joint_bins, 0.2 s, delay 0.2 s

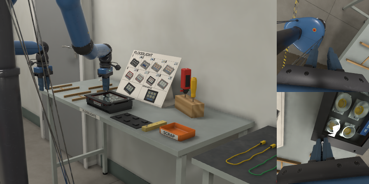R joints -36 25 60 0 -85 -83, 482 78 76, 0 0 -100, -87 -49 0, 8. L joints 9 -43 127 0 -84 -84, 170 230 98, 0 0 -100, 97 25 0, 28. Torso joints 816. Base. Camera -592 -1504 557, 62 74 -26, 77 -64 0

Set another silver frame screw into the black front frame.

128 129 126 128 129 128 61 128 128 128 128 128 128 77 128 128 128 128
